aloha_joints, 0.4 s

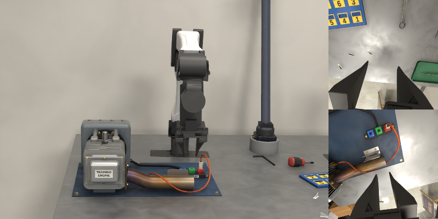R joints 0 23 79 78 88 2, 393 -292 114, 1 4 -100, 4 100 4, 31. L joints 1 28 72 83 90 1, 399 293 110, -6 0 -100, 0 100 0, 75. Camera 1727 -402 547, -97 3 -23, 2 100 3
[0.017, 0.494, 1.262, 1.444, 1.570, 0.014, 1.00, 0.000, 0.398, 1.371, 1.362, 1.535, 0.042, 0.41]

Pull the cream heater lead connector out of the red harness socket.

[0.017, 0.494, 1.262, 1.444, 1.570, 0.014, 1.00, 0.129, 0.165, 1.685, 1.318, 1.568, 0.059, 0.36]
